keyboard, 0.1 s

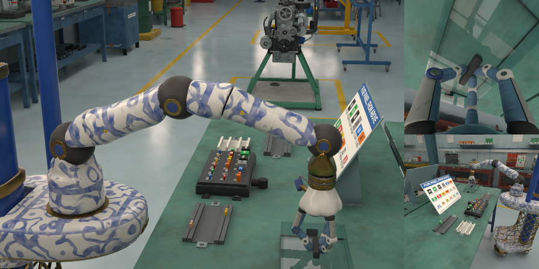R 256 646 1132, 1 100 1, 99 -1 -13, 13, tips 0 -18 145, 11 7 143, -10 7 143. Base. Camera 705, 0 32 95, 100 1 0

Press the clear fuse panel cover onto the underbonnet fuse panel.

> r3 x13 thumb 0 1 -1
